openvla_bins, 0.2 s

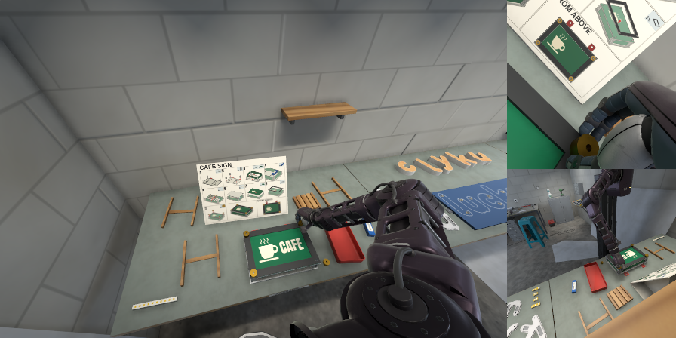R 212 243 794, 0 74 67, -30 -64 71, 22, tips 15 22 105, 19 55 105, 5 58 105, -9 36 47, -18 35 43. Base. Head -28 42. Camera 1608, 0 -74 -67

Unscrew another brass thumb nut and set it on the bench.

128 127 128 128 184 179 84 128 128 128 128 129 128 128 128 128 128 128 128 128 128 128 128 128 128 128 128
